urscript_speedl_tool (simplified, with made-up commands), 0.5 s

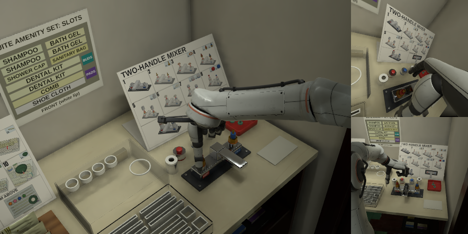R 30 825 846, -1 100 0, 8 1 100, 130, tips 22 -9 176, 33 143 178, 9 142 178, -14 58 94, -31 55 85. Base. Camera 964, -4 64 77, 100 6 0

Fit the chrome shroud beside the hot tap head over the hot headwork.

speedl(in_tool([0.062, 0.027, -0.014, 0.01, -0.01, -0.57]), a=5)
rq_move(102)
set_thumb([0.000, 0.042, 0.000])
set_index([0.000, -0.041, 0.000])
set_middle([0.000, -0.037, 0.000])
set_ring([0.000, 0.000, 0.000])
set_little([0.000, 0.000, 0.000])
set_base([0.000, 0.000, 0.000])
